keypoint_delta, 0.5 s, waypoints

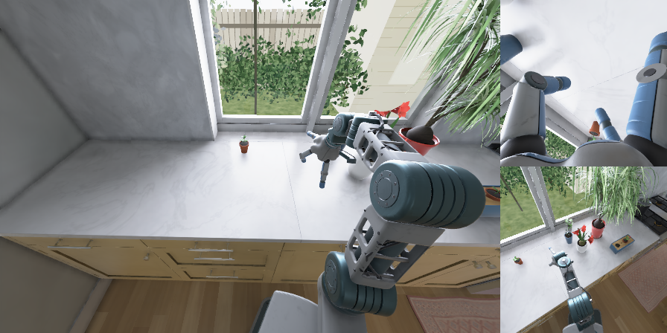R 282 484 557, -4 90 44, -100 0 -9, 65, tips 0 -42 157, 124 0 138, 0 43 157, -124 0 139. Base. Head 30 43. Camera 1556, 0 69 73, 100 0 0

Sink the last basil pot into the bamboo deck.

R500500500500499499500499499i500500500m500500500r500500500 B571510661
